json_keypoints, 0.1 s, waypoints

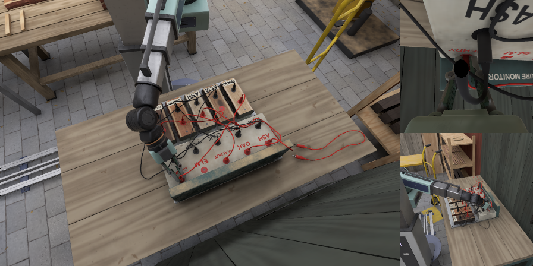R -43 -745 917, 35 -62 -70, 87 50 -1, 12. Base. Camera 14 -905 1606, 5 41 -91, 99 -13 -1
{"arm": {"points": [-85.7, -670.8, 1001.4, -57.1, -752.9, 917.3, -29.8, -737.2, 917.1]}, "base": [0.0, 0.0, 0.000]}

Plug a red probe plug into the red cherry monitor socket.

{"arm": {"points": [-84.0, -671.7, 1002.1, -50.9, -750.3, 917.0, -33.5, -740.4, 917.0]}, "base": [0.1, 0.0, 0.000]}
